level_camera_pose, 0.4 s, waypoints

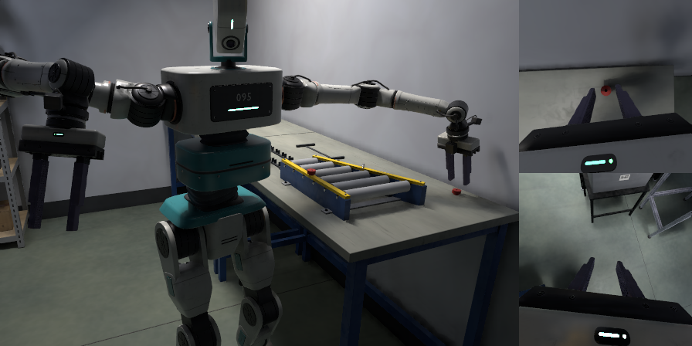R -353 306 624, -6 91 -42, -100 -7 -2, 52. L 721 462 1340, 26 96 14, 50 0 -87, 48. Base. Camera 523, 0 32 95, 100 -1 0
R412576406494591458400493498052 L680616585526596514550500413048 B500500500

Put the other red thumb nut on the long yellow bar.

R412577406 L680627585526595515550500413048
